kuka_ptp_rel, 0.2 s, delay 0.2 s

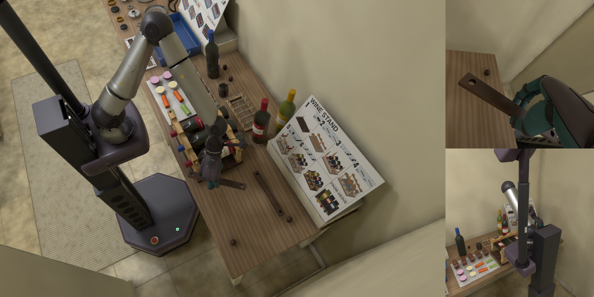R joints -4 45 -50 113 -3 36 98, 322 -322 224, 5 0 -100, -67 -74 -4, 19, tips 15 29 124, 24 63 126, 6 63 125, -10 42 56, -22 42 51. Torso joints 872. Base. Camera 165 -731 1255, 20 44 -87, 89 -45 -2

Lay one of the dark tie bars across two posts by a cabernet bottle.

PTP_REL {A1 -6.22, A2 -1.89, A3 -1.75, A4 2.71, A5 -3.08, A6 -2.62, A7 -0.58}
GRIP(4.0)
